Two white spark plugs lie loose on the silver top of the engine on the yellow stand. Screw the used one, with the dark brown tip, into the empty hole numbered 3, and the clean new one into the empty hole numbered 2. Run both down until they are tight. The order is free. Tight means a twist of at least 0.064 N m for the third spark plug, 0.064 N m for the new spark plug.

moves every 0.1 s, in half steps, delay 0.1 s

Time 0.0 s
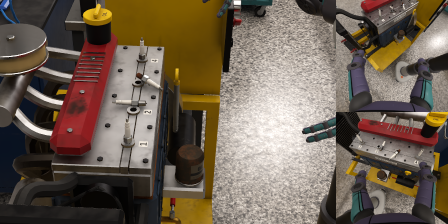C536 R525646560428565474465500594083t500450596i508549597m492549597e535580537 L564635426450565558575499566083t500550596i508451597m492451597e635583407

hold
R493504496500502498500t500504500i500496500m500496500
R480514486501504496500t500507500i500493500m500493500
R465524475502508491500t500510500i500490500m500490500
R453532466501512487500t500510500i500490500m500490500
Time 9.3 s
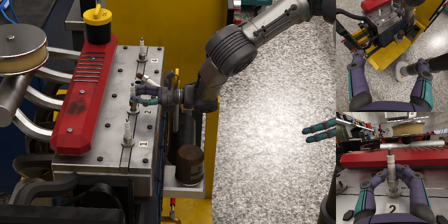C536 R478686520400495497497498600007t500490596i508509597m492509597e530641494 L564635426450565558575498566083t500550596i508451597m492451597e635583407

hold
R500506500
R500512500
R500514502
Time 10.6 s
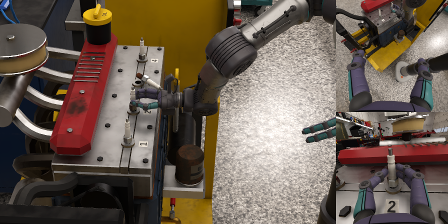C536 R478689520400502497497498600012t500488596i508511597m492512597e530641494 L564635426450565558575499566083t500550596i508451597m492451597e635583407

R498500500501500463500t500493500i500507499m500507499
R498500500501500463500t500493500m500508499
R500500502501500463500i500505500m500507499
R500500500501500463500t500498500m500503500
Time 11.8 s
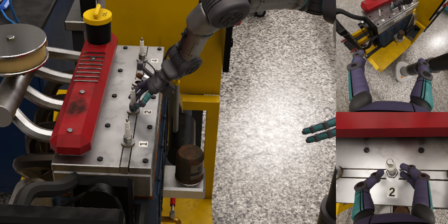C536 R478691520435576498495498600026t500481596i508518597m492518596e524611499 L564635426450565558575498566083t500550596i508451597m492451597e635583407

R498502499500500463500
R500502500501500463500
R500502500503500462500
R498502500503498462500
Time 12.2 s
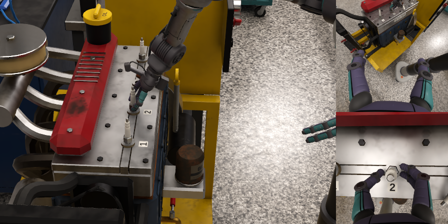C536 R478692519459591499496499600026t500481596i508518597m492518596e521604516 L564635426450565558575498566083t500550596i508451597m492451597e635583407

R494500501502498465500
R495500503502500465500
R499502502503500462500
R500502500502500465500
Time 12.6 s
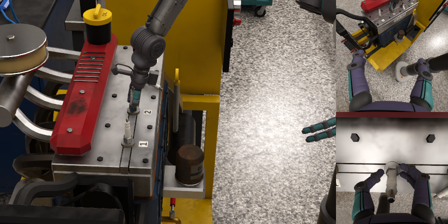C536 R477693520485599500495499600026t500481596i508518597m492518596e520611534 L564635426450565558575499566083t500550596i508451597m492451597e635583407

R502500500501500477500
hold
R502500500500500498500
hold
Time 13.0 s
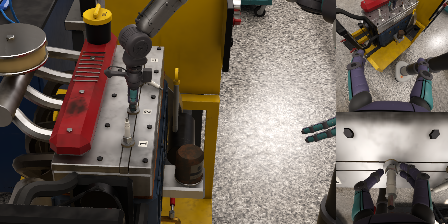C536 R477693520495600500495500600026t500481596i508518597m492518596e520614534 L564635426450565558575499566083t500550596i508451597m492451597e635583407

hold
R502500500502458501500
R502500500504416501500
R500500500504402501500
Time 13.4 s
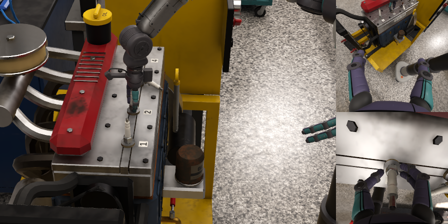C536 R477693520495600500465498594026t500481596i508518597m492518596e520615535 L564635426450565558575498566083t500550596i508451597m492451597e635583407

R500500500506400501500t500501500i500499500m500499500
R500498500506400501500t500504499i500496499m500497500e501510512
R500498500506400499500t500501500i500499500m500499500
R500500500504400499500
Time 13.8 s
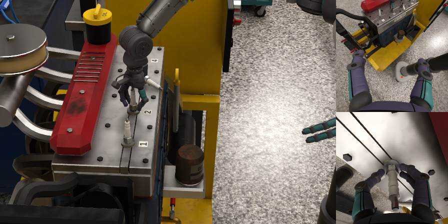C536 R477693520495600500410495544022t500483595i508516596m492516596e520617537 L564635426450565558575499566083t500550596i508451597m492451597e635583408

R502500500504402501500t500500501i500499500m500499500
R502500500504412501500t500504500i500495500m500496500
R500498500504428501500t500505500
R500498502502462500500t500505500i500495500m500496500
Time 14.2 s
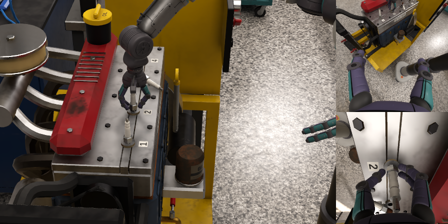C536 R477693520494600500402495480017t500485596i508513597m492514596e520617538 L564635426450565558575499566083t500550596i508451597m492451597e635583408

R500500500500502500500t500504499
R500500500498550500500t500513494i500491496m500491497e500500500
R500498500496586499500t500519490i500487494m500486494
R500500500494602499500t500517492i500489495m500487495
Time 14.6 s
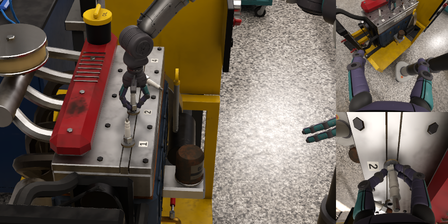C536 R477693520495600500401495510011t500488595i508510596m492512596e520617538 L564635426450565558575498566083t500550596i508451597m492451597e635583407

R500498502494604501500t500517492i500489495m500486494
R500498502494604499500t500518491i500488495m500486494
R500498502494604499500t500518490m500484493e499496496
R500498502496604499500t500520489i500486494m500483493
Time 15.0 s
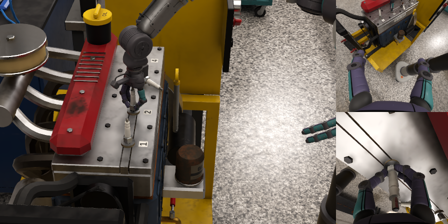C536 R477693519495600500445497583011t500489595i508510596m492512596e520616536 L564635426450565558575498566083t500550596i508451597m492451597e635583407

R500498502496604499500m500483492
R502498501494606499500m500484493
R502498501494606499500i500487494
R502498501496604499500t500519490i500488494e500494492
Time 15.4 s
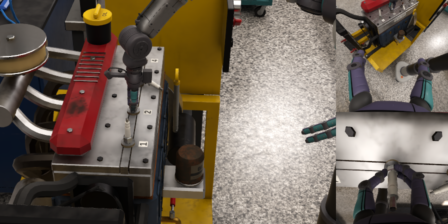C536 R477693520495600500511501599010t500488595i508509596m492511596e520614533 L564635426450565558575498566083t500550596i508451597m492451597e635583407

R502498501496602501500t500515493i500491496m500488495
R504498499494586501500t500505498i500497499m500496499
R504498499496564499500t500500499i500501500m500501500
R502498500498536499500t500500499
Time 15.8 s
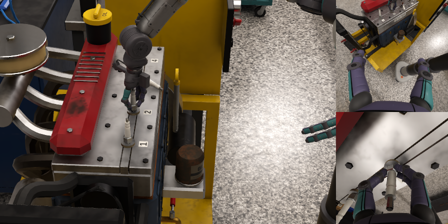C536 R477693520495600500568504573013t500486596i508510596m492512596e519613531 L564635426450565558575498566083t500550596i508451597m492451597e635583407

Rt500500499i500501500m500501500
R502498500500502500500i500501500m500501500
Rt500498500i500503500m500503500
Rt500495500i500508500m500505500
Rt500494500i500510500
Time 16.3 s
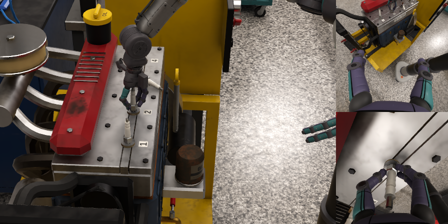C536 R477693520495600500572504569019t500484596i508513596m492515596e519613531 L564635426450565558575498566083t500550596i508451597m492451597e635583407

R500500500t500497500i500506500m500504500
R500500500500492500500
R500500500502454501500i500500501
R500500500504414501500
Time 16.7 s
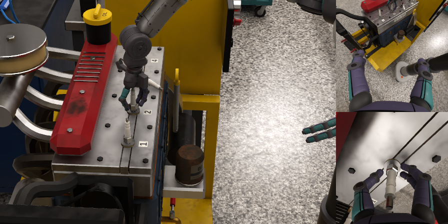C536 R477693520495600500567503574027t500480596i508519596m492518596e519613531 L564635426450565558575498566083t500550596i508451597m492451597e635583407

R502500500506398501500
R502500500506394501500
R500498500506392499500e503512520
R500498502506392499500
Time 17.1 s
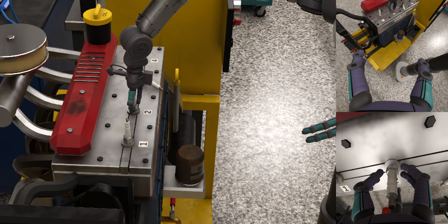C536 R477693519495600500487499599027t500480596i508519597m492519596e520615534 L564635426450565558575498566083t500550596i508451597m492451597e635583407

R500500502504394501500
R500500500504394501500
R500498500506392501500
R500498500506392501500
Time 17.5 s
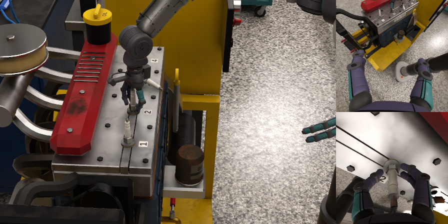C536 R477693520495600500426496567027t500480596i508519597m492519596e520616537 L564635426450565558575499566083t500550596i508451597m492451597e635583407

R500500500506392501500
R500500500506392501500
R502500500506394499500e502508510
R502500500506394499500
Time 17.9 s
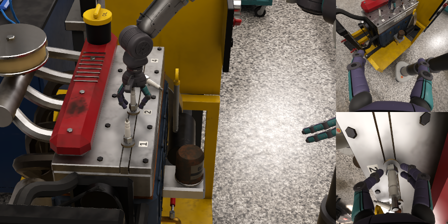C536 R477693520495600500401495491027t500480596i508519597m492519596e520617538 L564635426450565558575499566083t500550596i508451597m492451597e635583407

R500500502504392501500
R500498500504392501500
R500498500506392501500
R500500500506392501500e502508508
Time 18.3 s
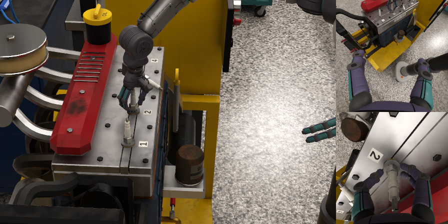C536 R477693520494600500446497416027t500480596i508519597m492519596e521618540 L564635426450565558575498566083t500550596i508451597m492451597e635583407

R500500500506394501500
R500498500506394499500
R500498500506392501500
R500500500506392501500t500501501i500498500m500499501
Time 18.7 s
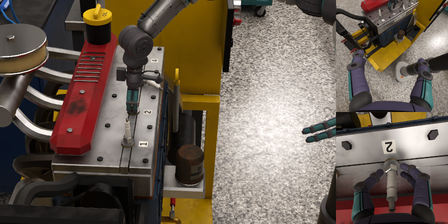C536 R477693520495600500513500401027t500480596i508519597m492519596e521620541 L564635426450565558575499566083t500550596i508451597m492451597e635584408

R500500500506392501500t500503500i500497499m500498500
R500500500506392501500t500509498i500492498m500493499
R502500501506394501500t500502500i500499500m500499500
R502500501506396499500i500500501m500499500e502508508 Le500500498
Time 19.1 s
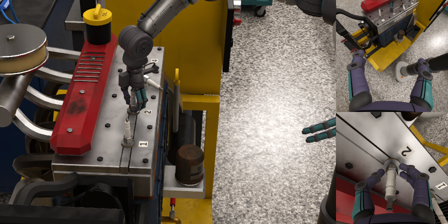C536 R477693520494600500587505450018t500486595i508514596m492515596e521620541 L564635426450565558575499566083t500550596i508451597m492451597e635584408

R500498500504406499500t500498501i500498501m500498501
R500498500504424501500i500495500m500496500
Rm500495500
R500500500500502500500t500506499i500496499m500497499
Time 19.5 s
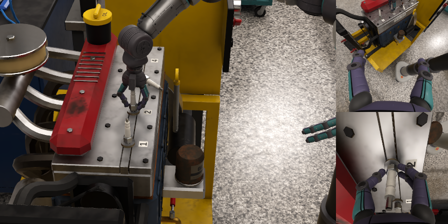C536 R477693520495600500600505501017t500483596i508512597m492513597e521621542 L564635426450565558575498566083t500550596i508451597m492451597e635584407

R500500500496550499500t500519492i500488495m500488495
R500500500496590499500t500528483i500479489m500480490
R502500500496606499500
R501498498494610501500t500519490i500485493m500485493
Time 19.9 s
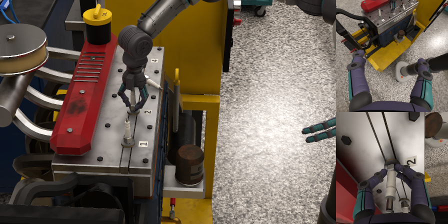C536 R477693520495600500590504457011t500488595i508509596m492511596e521620541 L564635426450565558575498566083t500550596i508451597m492451597e635584407

R501498498494610501500t500518491i500486494m500486494e502498500
R500498498494610499500t500519490i500485493m500485493
R500498500494610499500t500521488i500484492m500483492
R500498498494608501500t500520489
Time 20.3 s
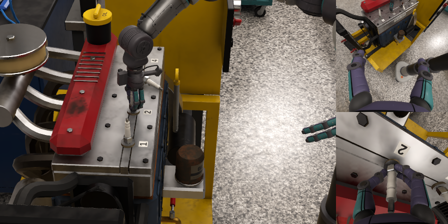C536 R477693520495600500529501404011t500488595i508509596m492511596e521620541 L564635426450565558575499566083t500550596i508451597m492451597e635584408

R500498498494608501500t500521489e498496500
R500498500494610499500t500521488
R500498500494610499500
R500498498494610501500t500520489
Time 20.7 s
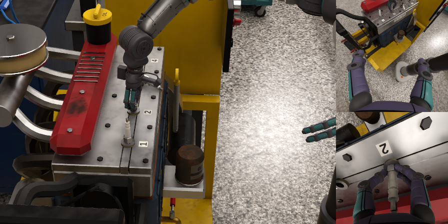C536 R477693520495600500449498414011t500488595i508509596m492511596e521619540 L564635426450565558575499566083t500550596i508451597m492451597e635584407

R500498500494610501500
R500498500494610499500t500519490i500485493m500484492e500496498
R500498500494608499500
R500498500494608499500
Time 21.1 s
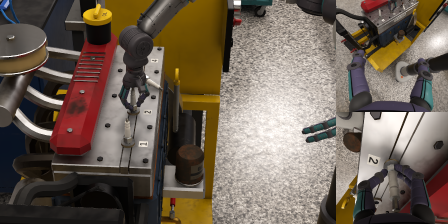C536 R477693520495600500402495479011t500488595i508509596m492511596e520618538 L564635426450565558575498566083t500550596i508451597m492451597e635583407

R500498500494610501500
R500498500494610501500e499494496
R500498500494610499500t500518491i500486493
R500498502494610499500
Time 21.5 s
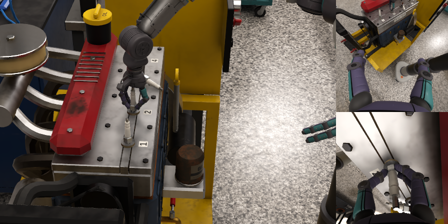C536 R477693520495600500418496558011t500488595i508509596m492511596e520616537 L564635426450565558575498566083t500550596i508451597m492451597e635583407

R500498502494608499500m500484493
R500498500494608499500m500485493
R502498501496610499500e500492492
R502498501496610501500
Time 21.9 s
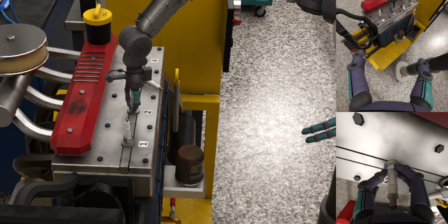C536 R477693520495600499487500599011t500488595i508509596m492511596e520615534 L564635426450565558575498566083t500550596i508451597m492451597e635583407

R502498500494610501500
R502498500494606499500t500514494i500489495m500489495
R502498500496588499500t500505499i500496499m500496499
R502498500498566500500t500500499i500501500m500501500
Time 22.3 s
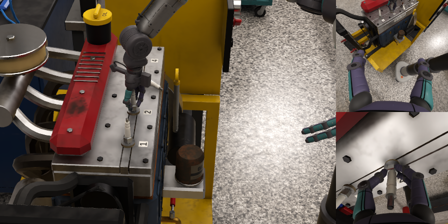C536 R477693520495600500562503578011t500487596i508509596m492511596e519613531 L564635426450565558575498566083t500550596i508451597m492451597e635583407

R502498500498536500500t500500499
Rt500500499i500501500m500501500
Rt500500499m500501500
R502498500500500500500t500498500i500503500m500503500
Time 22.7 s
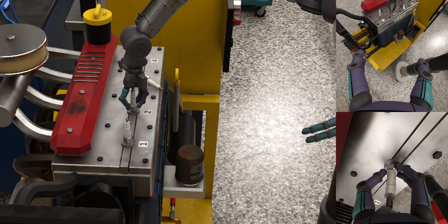C536 R477693520495600500578504562016t500485595i508511597m492513596e519613530 L564635426450565558575498566083t500550596i508451597m492451597e635583407

Rt500495500i500508499m500505500
Rt500493500i500509499m500505500
Rt500496501i500506500m500504500
R500500500500492500500t500499500
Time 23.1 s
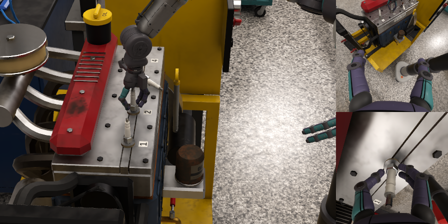C536 R477693520495600500578504562026t500480595i508518596m492517596e519612530 L564635426450565558575498566083t500550596i508451597m492451597e635583407

R500500500502454500500
R500500500504414501500t500501500
R500500502506394501500i500499500
R500500502506390501500e503510522
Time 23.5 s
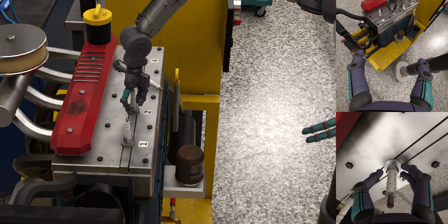C536 R477693520495600500544503590028t500480596i508520597m492519596e519613532 L564635426450565558575498566083t500550596i508451597m492451597e635583407

R500498500506392501500
R500498500506392501500
R500498500506390499500
R500500500506390499500
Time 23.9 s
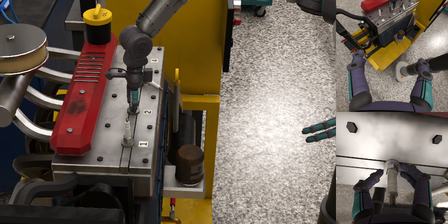C536 R477693520495600500464498593027t500480596i508519597m492519596e520615535 L564635426450565558575499566083t500550596i508451597m492451597e635583407

R500500500504390501500
R502500501504390501500e502510518
R502500500506392501500
R500500500506392501500
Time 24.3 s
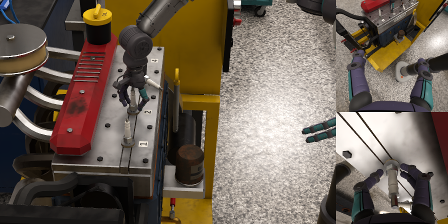C536 R477693520495600500407495536027t500480596i508519597m492519596e520617538 L564635426450565558575498566083t500550596i508451597m492451597e635583407

R500498500506390501500
R500498500506390501500
R500500500506390499500
R500500502506390499500
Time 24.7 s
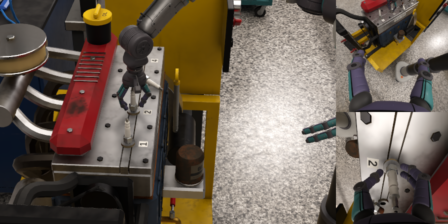C536 R477693520494600500410495456027t500480596i508519597m492519596e521618539 L564635426450565558575498566083t500550596i508451597m492451597e635583407

R500498500506390501500e503508512
R502500500506390501500
R502500500506392501500
R500498500504392501500
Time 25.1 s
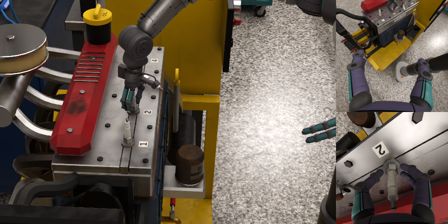C536 R477693520495600500472499404027t500480596i508519597m492519596e521619540 L564635426450565558575499566083t500550596i508451597m492451597e635584408

R500498500506390499500
R500500500506390501500t500501500i500499500m500499500
R500500500506390501500t500503500i500498500m500498500
R500500502506390501500t500510497i500492498m500493498
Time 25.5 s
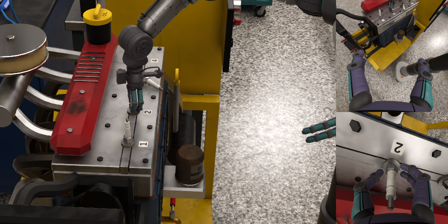C536 R477693520494600500552503414026t500481596i508519597m492518596e521620541 L564635426450565558575499566083t500550596i508451597m492451597e635584408

R500500502506390501500t500501500i500499500m500499500
R500500500506394501500t500508498i500493499m500494499e501508506 Le500500498
R500498498504406499500t500518492i500486495m500485495
R502498500504424499500t500529480i500476488m500476488
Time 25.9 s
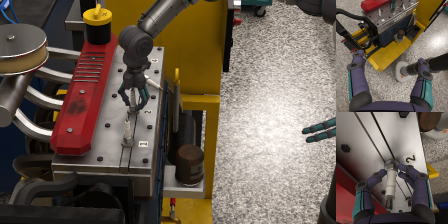C536 R477693520495600500597505478015t500486595i508513596m492513596e521621542 L564635426450565558575498566083t500550596i508451597m492451597e635584407

Rt500531474i500475485m500474485
R501498498500502500500t500531473i500476485m500474484
R501498498498550500500i500476485m500474484
R501498498496588501500
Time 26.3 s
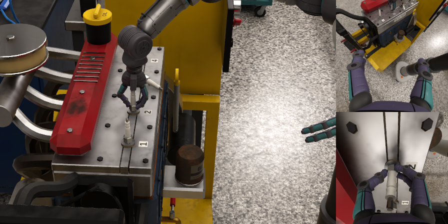C536 R477693520495600500600505494010t500489594i508509595m492511595e521621541 L564635426450565558575498566083t500550596i508451597m492451597e635584407

R501498498494604501500
R501498498494608501500
R501498498494610501500e502498500
R501498498494608499500
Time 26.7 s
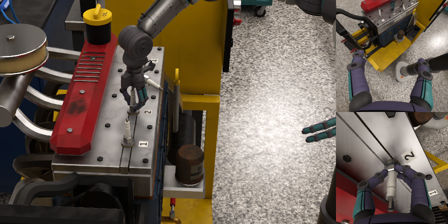C536 R477693520495600500568504427010t500489594i508509595m492511595e521620541 L564635426450565558575499566083t500550596i508451597m492451597e635584407

R500498498494608499500
R500498498494608501500
R500498498494608501500e498496500
R500498498494606501500t500530475m500473483
